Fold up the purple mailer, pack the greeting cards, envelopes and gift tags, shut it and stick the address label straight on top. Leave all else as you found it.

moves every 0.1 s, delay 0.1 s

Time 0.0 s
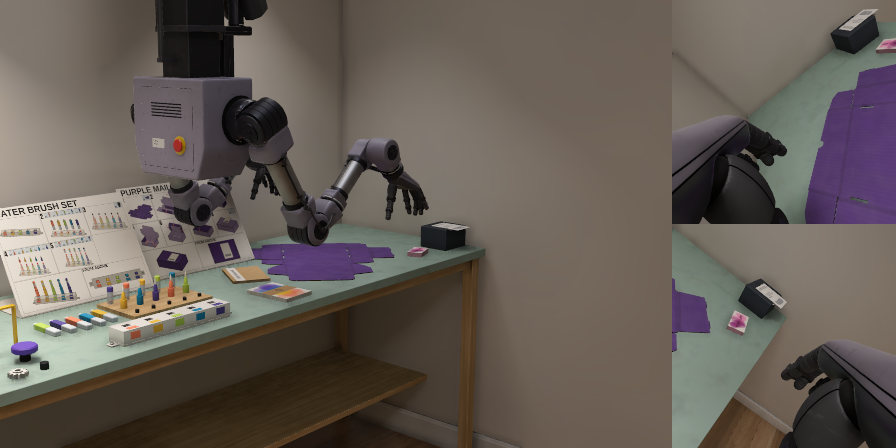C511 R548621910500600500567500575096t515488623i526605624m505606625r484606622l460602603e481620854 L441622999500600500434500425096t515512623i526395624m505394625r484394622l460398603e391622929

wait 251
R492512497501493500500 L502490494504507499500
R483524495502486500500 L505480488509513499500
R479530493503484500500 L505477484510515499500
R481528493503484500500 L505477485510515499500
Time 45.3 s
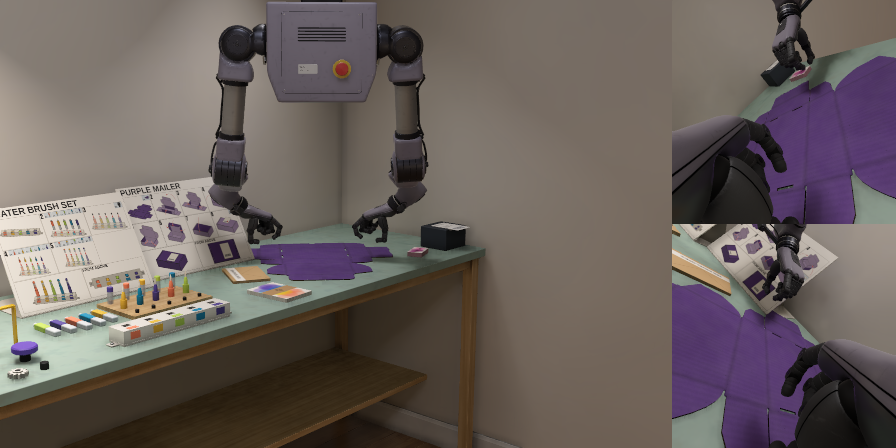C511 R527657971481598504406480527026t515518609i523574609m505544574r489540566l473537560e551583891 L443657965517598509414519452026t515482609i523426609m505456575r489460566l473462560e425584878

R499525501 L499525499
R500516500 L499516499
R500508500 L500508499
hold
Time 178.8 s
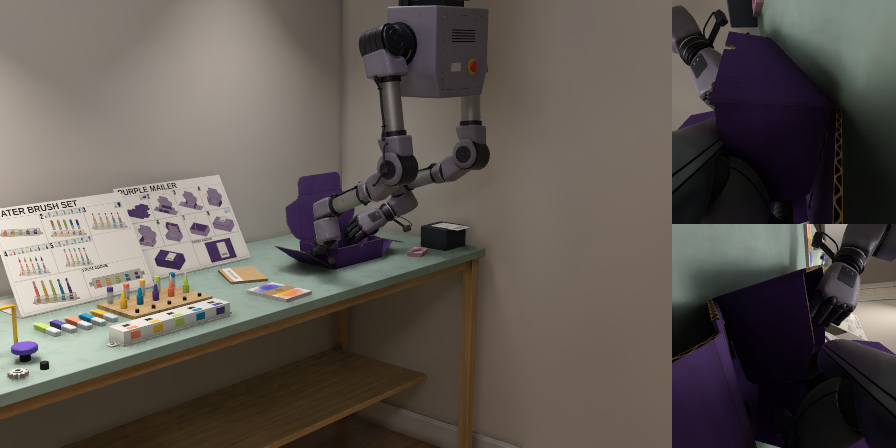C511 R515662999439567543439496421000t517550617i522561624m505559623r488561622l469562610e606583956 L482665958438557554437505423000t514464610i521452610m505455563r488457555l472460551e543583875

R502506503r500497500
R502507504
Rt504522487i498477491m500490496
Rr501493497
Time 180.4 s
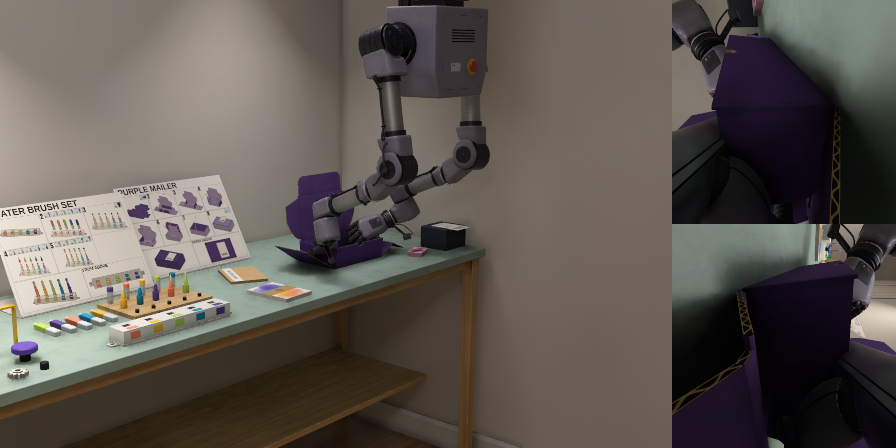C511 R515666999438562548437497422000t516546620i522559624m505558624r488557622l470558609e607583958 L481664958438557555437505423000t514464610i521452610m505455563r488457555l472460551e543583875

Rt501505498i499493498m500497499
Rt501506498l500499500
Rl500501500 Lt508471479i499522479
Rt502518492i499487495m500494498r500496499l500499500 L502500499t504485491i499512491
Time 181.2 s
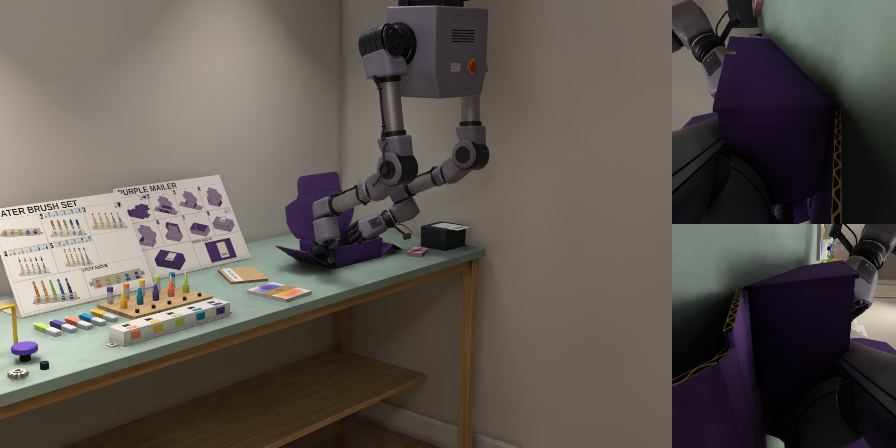C511 R515666999438562548437497422000t516547620i521558624m505557624r488556621l470557609e606583958 L482664958438556555436505423000t513466610i521451610m505455563r488457555l472460551e543583875

L502493498t500501500i500499501
Rl500497499 L505482496498502497500t500504499i500494501m500500501r500500501l500500501
L509469492494505491500t501508499i501488500m500501505r500501505l500501504
L506467482492505487500t502507499i501489499m500500506r500501506l500501504
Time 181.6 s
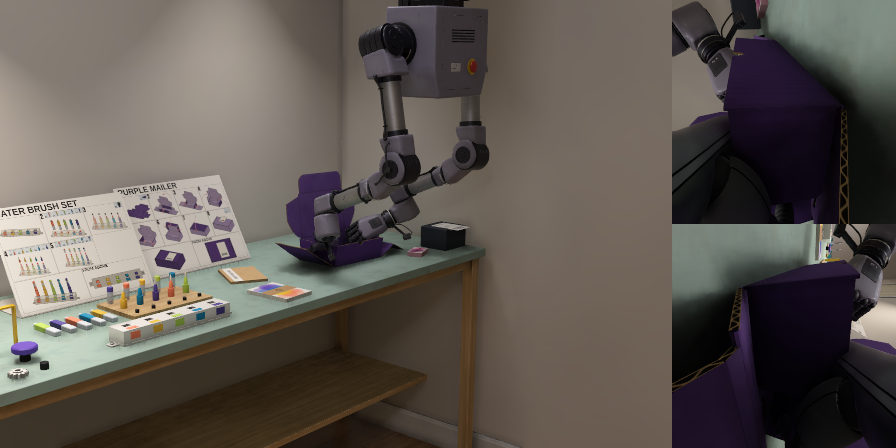C511 R515666999438562548437497422000t515547620i521559625m505557624r488556622l470556609e606583958 L482660958440558555435505424001t513467610i521449611m505455563r488457556l472460551e546582874

L499472470492501484500t502502499m500500506r500501505l500501505
L496483473494499488500t501498499m500500506r500501505l500501504
R505507494 L498493487t500497499m500501505r500501504l500501504
Lt500497500r500501503
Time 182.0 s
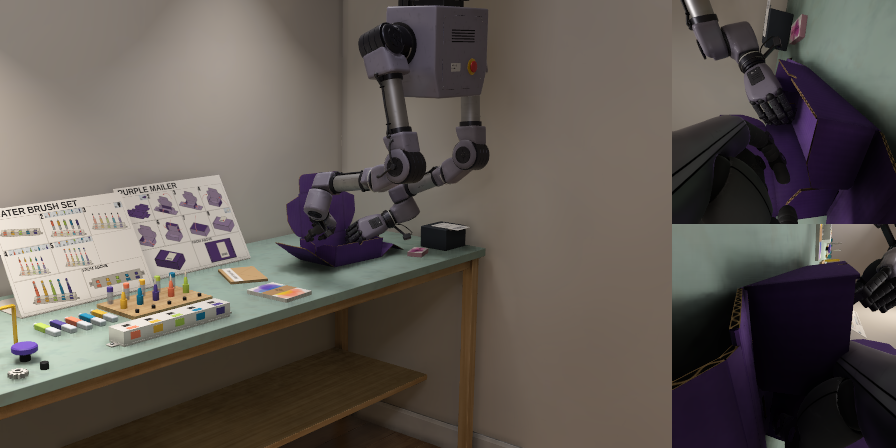C511 R515666999438562548437497422000t516547620i521559625m505557624r488555621l470556609e606583958 L483649948454574550434509425011t515472609i522438610m505456571r489459562l473462557e547580865

L502501499
Lm500500501r500500501
hold
L502501498
L503501498
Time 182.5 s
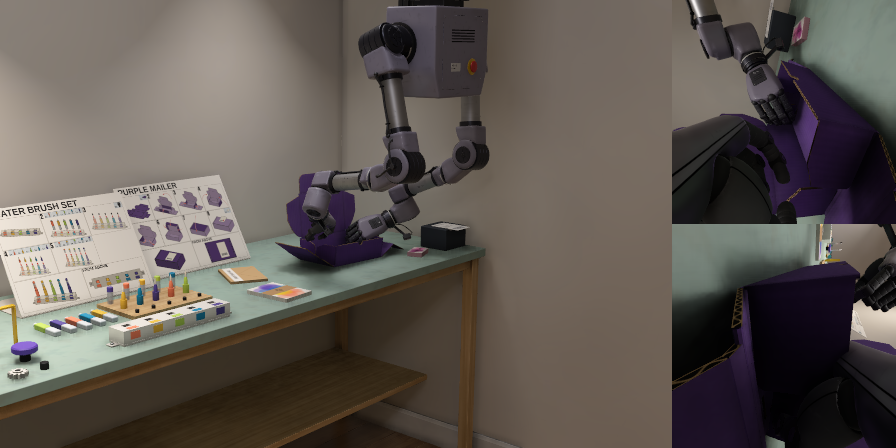C511 R515666999438562548437497422000t516547620i521559625m505557624r489555621l470555609e606583958 L483648948455574550434510425007t516469609i522438610m505456574r489460566l473462559e547580864

L503501498
hold
L502501498
hold
L501500498499500498500t500501500i500499500
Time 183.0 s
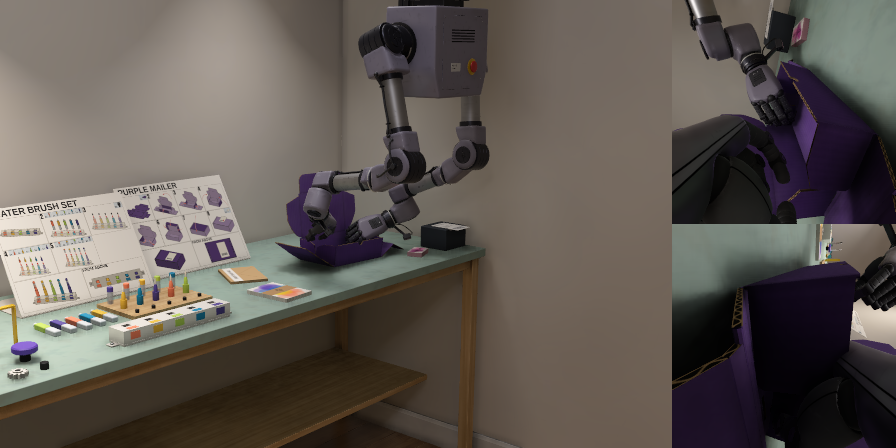C511 R515666999438562548437497422000t516547620i521559625m505557624r489555621l470555609e606583958 L483649948454574550434510425007t516469609i522438610m505456574r489460566l473462559e547580864

L499494492495499493500t500505500i501495500
L497486485491498488500t500508500i501492500
L495483481489498485500t500510500i501490499
L494484480489498485500t500511501i501490500
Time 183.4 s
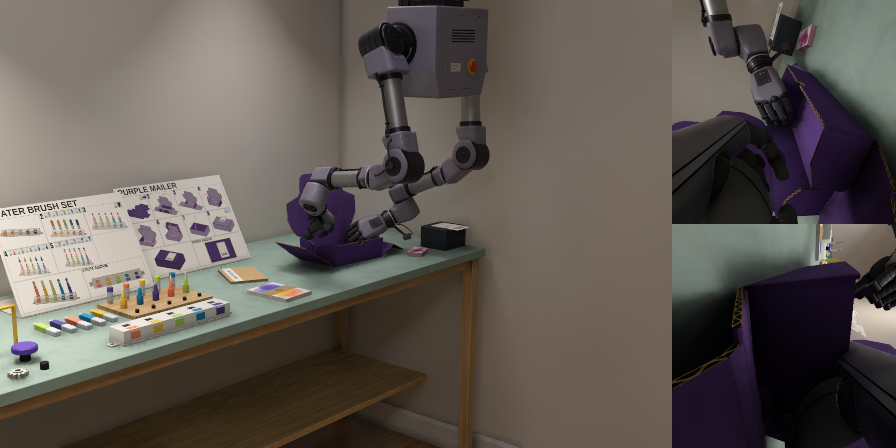C511 R515666999438562548437497422000t516547620i521559625m505557624r489555621l470555609e606583958 L483646944461581544436511424014t516474609i523433610m505456574r489460566l473462559e545579863

L492486481489498485500t500511504i501489504
L491489480489498484500t500511509i501492508
L487491480489498484500t500511512i501489512
L486493480488497484500t500508511i501492511
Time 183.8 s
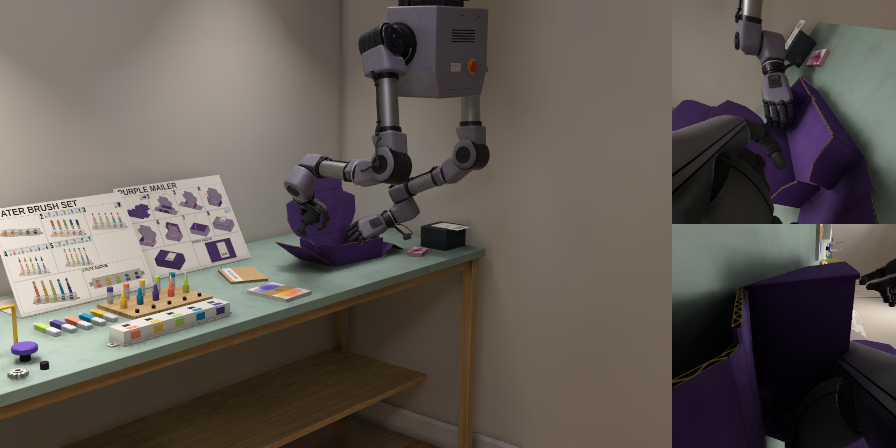C511 R515666999438562548437497422000t516547620i522559625m505557624r489555621l470555609e606583958 L480640936481594528441512420035t515488613i524419614m505456574r489460566l473462559e535579857

L486495481489497485500i500494507
L486497481490498485500
L490498487493499490500t500501501
L497499495
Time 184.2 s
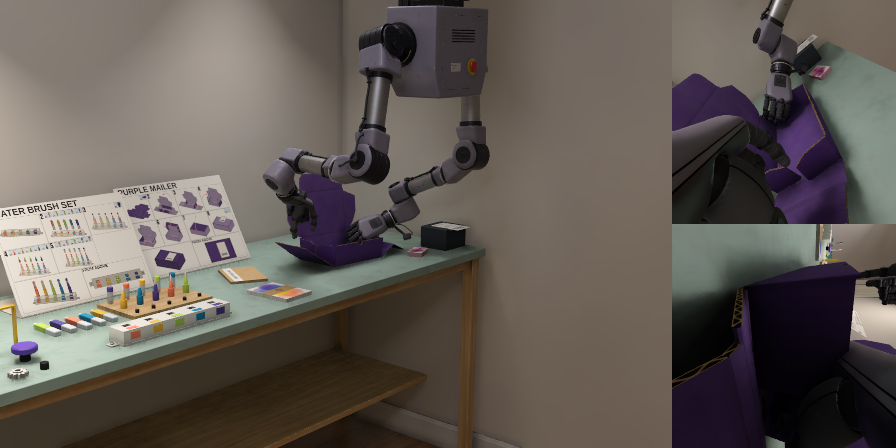C511 R515666999438562548437497422000t516547620i522559625m505557624r489555621l470555609e607583958 L474638927502599512447511416048t515496624i524410626m505456574r489460566l473462559e520577855

hold
hold
hold
Lt500501500i500499500m500500501
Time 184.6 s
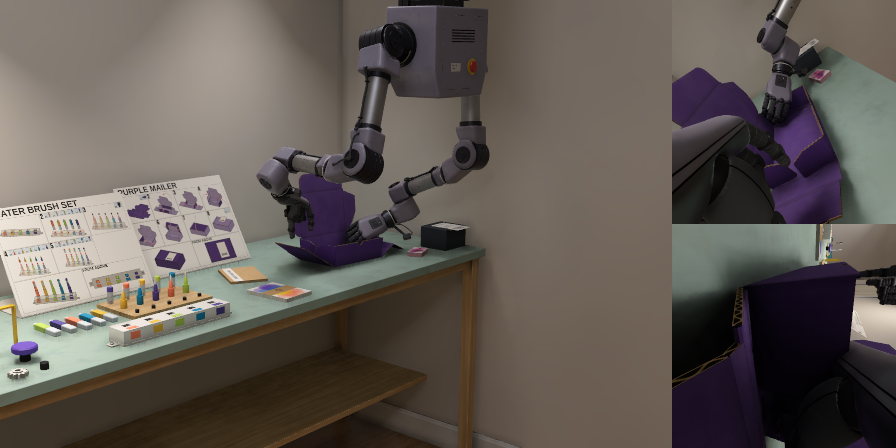C511 R515666999438562548437497422000t516547620i522559625m505557624r489555621l470555609e607583958 L473637926505599509448511415049t515497625i524410626m505456574r489460566l473462559e518577855

Lt500505500i500495500m500499513r500501506l500501502
Lt500510499i501490500m500487534r500497528l501503516
Lt500513498i501490499m500457546r498469551l498487540
Lt500511498i501490498m500447534r496441547l491453545
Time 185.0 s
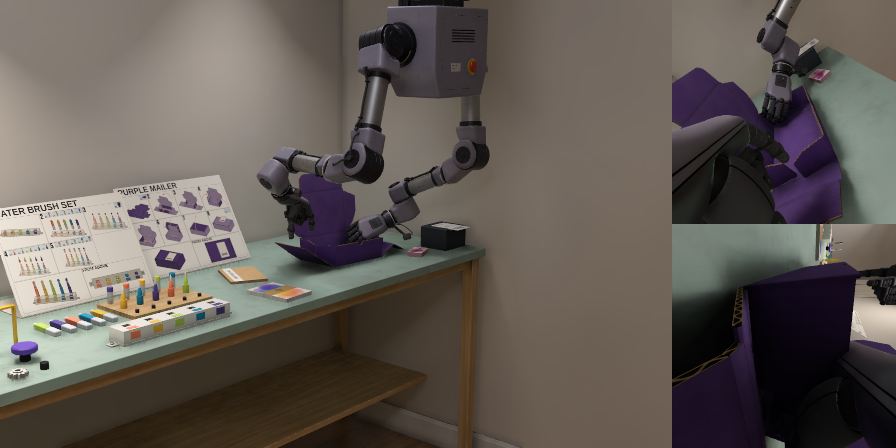C511 R515666999438562548437497422000t516547620i522559625m505557624r489555621l470555609e606583958 L473637926505599509448511415063t515504624i525402626m505450601r489460586l474466571e518577855

Lm500454515r495444524l487434523
Lm500476502r497469505l490451502
Lm500489499r499485498l496481495
Lm500496499l499496498
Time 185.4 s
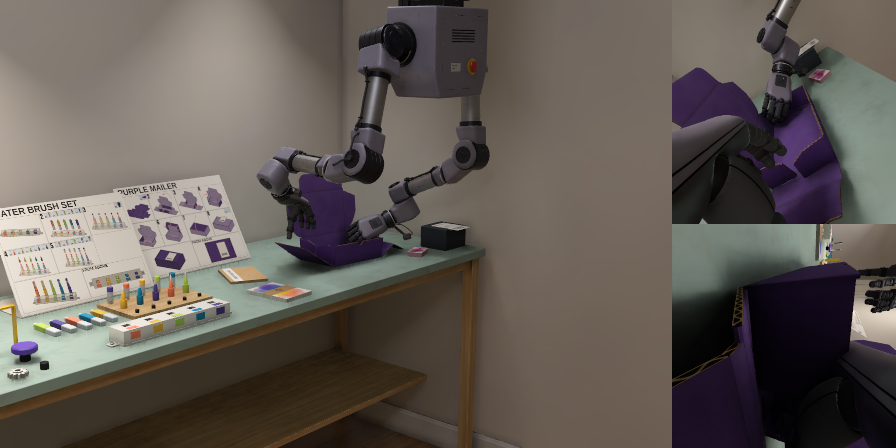C511 R515666999438562548437497422000t516547620i522559625m505557624r489555621l470555609e607583958 L473637926505599509448511415096t515513623i526394624m505396626r485400623l461401605e518577855

Lm500498500l499497499
Ll500498499
Lr500499500l500499499
L499501496500500499500t500497501i500502501m500503500r500502500l500501501
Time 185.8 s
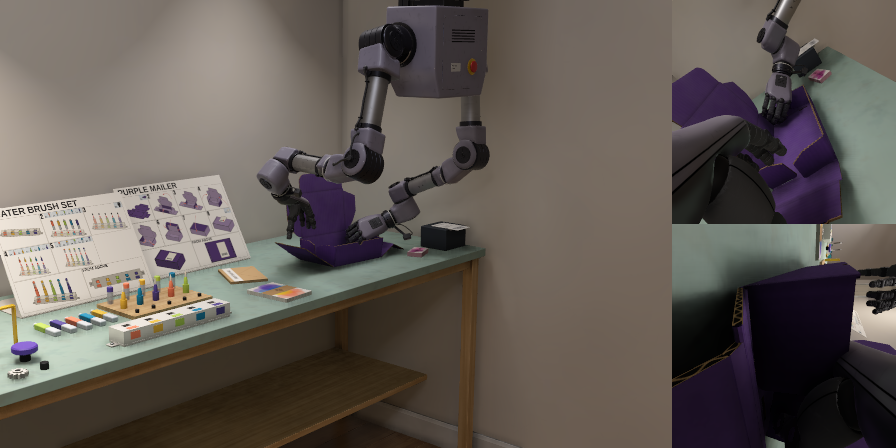C511 R515666999438562548437497422000t516547620i522559625m505557624r489555621l470555609e607583958 L473637926505599509448511415096t515512623i526394624m505393625r484394622l461400604e518577855

L486504484503501497500
L472508471506502496500t500495501i499505501m500501500l500501500
L466514464508501495500t500497501m500503500r500503500
L471521468509500494500t500492502i500503501m500502500r501506500l501503502
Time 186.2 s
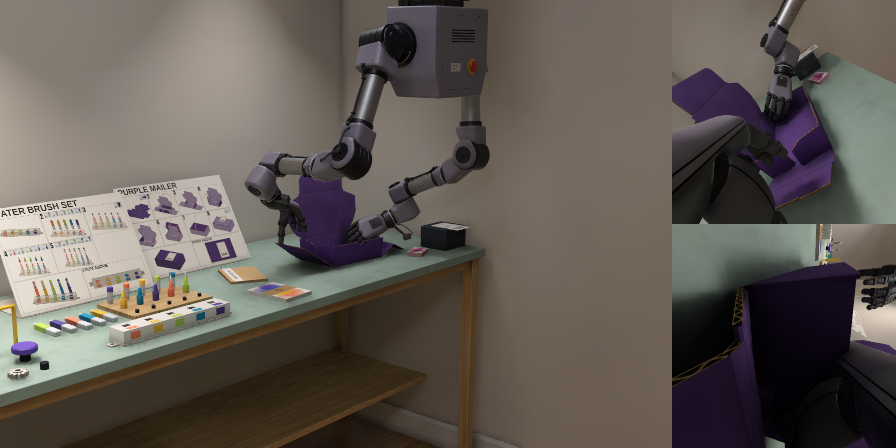C511 R515666999438562548437497422000t516547620i522559625m505557624r489555621l470555609e607583958 L464640918510598515447518417096t515508624i526399625m505396625r484396622l461401605e510573850

L483530479506499496500t500477503i499509503m500507501
L495536491503499499500t500497500i500504500m500502500r500501500l501503502
L508534505t500502499i500501499m500504500r500503500l500501500
L516524516499501500500t500507498i500497498m500504500r500505500l501503501
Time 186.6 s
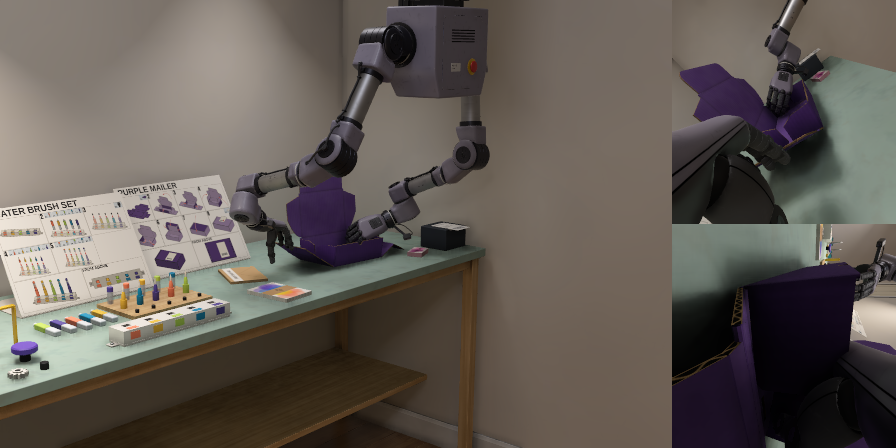C511 R515666999438562548437497422000t516547620i522559625m505557624r489555621l470555609e607583958 L458653912515596524449528419078t515497626i525406627m505401626r485401622l462404606e500572855

L523515524499502500500t500501499i500501499l501503501
L528508530499504500500t500498500i500504500m500504500r500505500l500502501
L529503532499505500500t500497500i500504500m500504500r500504500l500501500
L525498529500504500500t500497500i500505500m500504500r500505500l500501500
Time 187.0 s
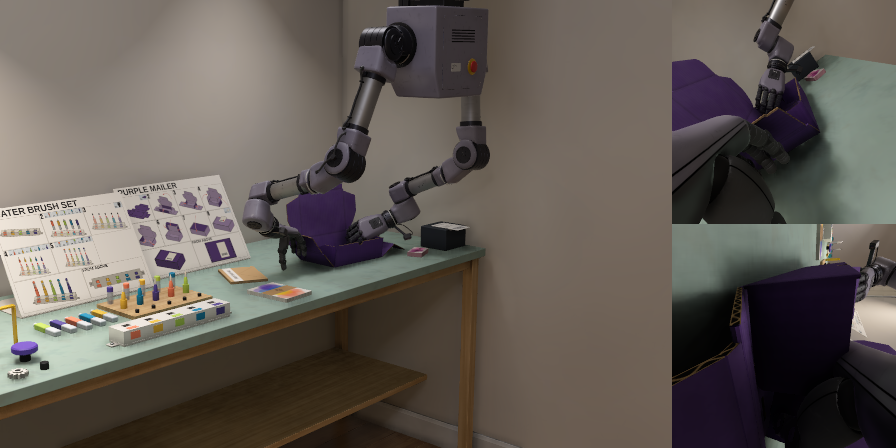C511 R515666999438562548437497423000t516547620i522559625m505557624r489555621l470555609e607583958 L468659924516596523445528421078t515499625i525406626m505407626r485408622l463411609e506578865

L522494524501504500500m500505500r500504500l500502501
L519491521501505499500t500497500i500504500m500505500r500505500l501503500
L516490518501505498500i500505500m500505500r500504500l501504500
L514489516502504498500t500496500m500505500r500505500l501504500
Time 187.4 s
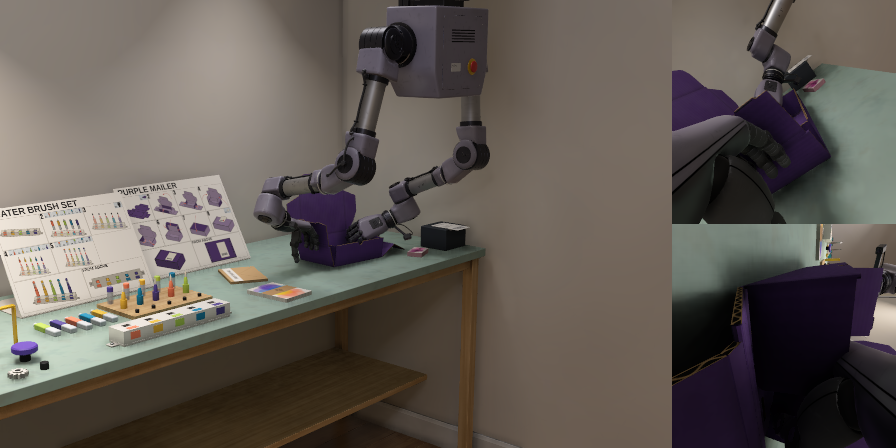C511 R515666999438562548437497422000t516547620i522559625m505557624r489555621l470555609e607583958 L477656935518596523440529425069t515496625i524411626m505413626r486414622l464414609e513581871

L514482514503502498500i500504500m500504500r500504500l501503500
L514476512503501497500t500496500i500505500m500504500r500505500l501504500
L516480515t500494500i500505500m500503500r500504500l501504500
L517489517t500497500i500505500
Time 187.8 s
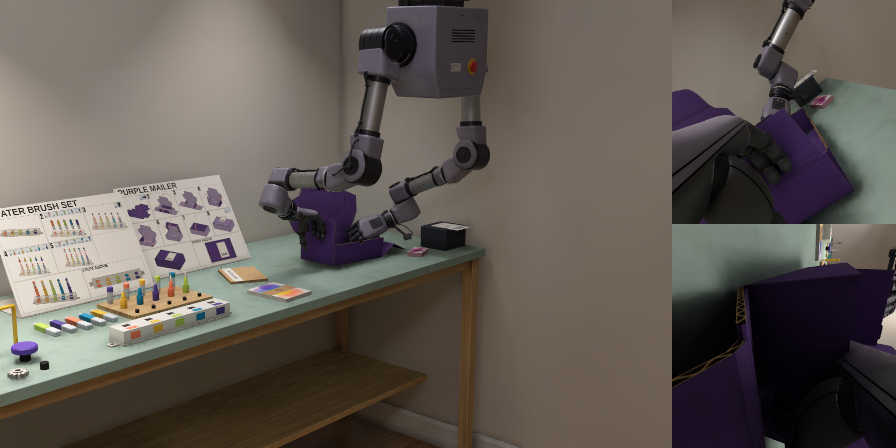C511 R515666999437561548437497422000t516547620i522559625m505557624r489554621l470555609e607583958 L483647942522594526439534428058t515492625i524417626m505421626r486419622l465419609e517582873

L512496511t500497500
L505499503t500496500m500499500
Lt500494499i501500500m500500499
Lt500497499i500496500m500498500
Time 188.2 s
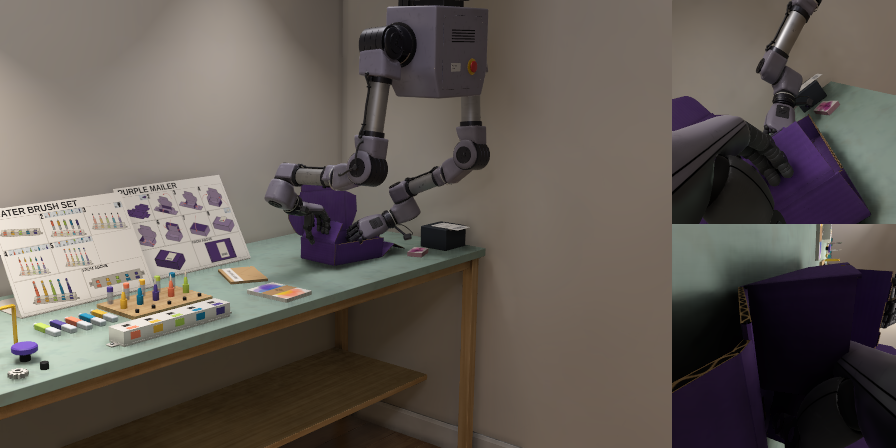C511 R515666999437561548437497422000t516547620i522559625m505556624r489554621l470555608e607583958 L487645946522594526439534428048t515487625i523425625m505423625r486421622l465421609e522583875

L502502500t500499500i500497501m500499501r500502500l500501500
L508506507t500500501i500497501m500499501
L514511513t500499500i500496500l500501500
L514516513
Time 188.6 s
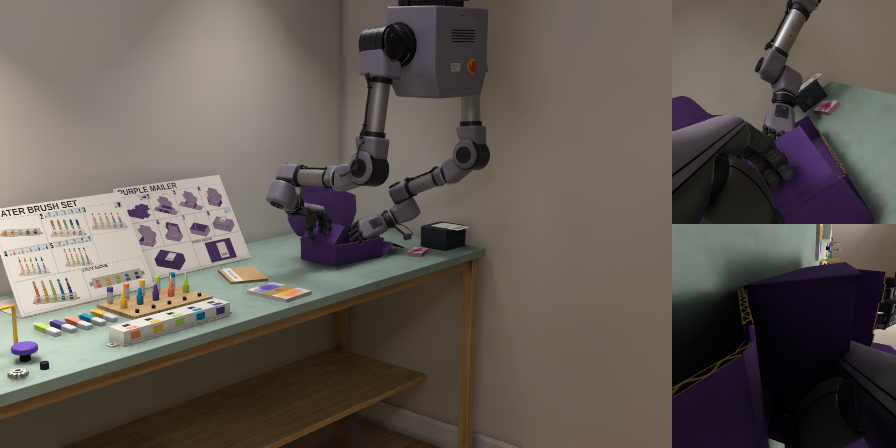C511 R515666999438562548437497423000t516547620i522559625m505556624r489554621l470555608e607583958 L489646948522594526439534429044t515484625i523428625m505424625r486422622l465421609e523583877

L510521509t500498500i501494501r500501500l500502500
L504522504501500504500
L501520503502500509500i500501500
L500516502504499512500
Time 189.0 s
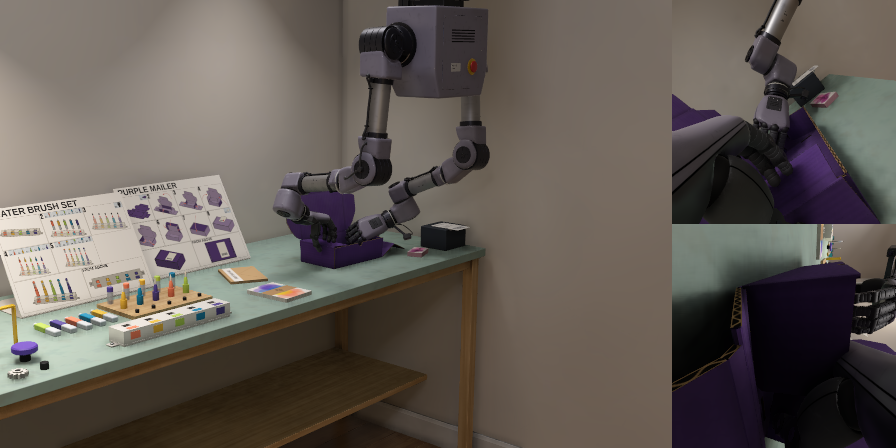C511 R515666999438562549436497423000t516547620i521559625m505557624r489555621l470556609e607583958 L491654952519594528438533429045t515482625i523421626m505423625r487423622l466423609e525584883

L499513503506499514500t500499500i500502500r500501500l500501500
L497512502506499516500t500496499i500502500m500501500r500504500l501503500
L496511503507499516500t500492499i500504500m500502500r500505500l501504500
L495510501506498516500
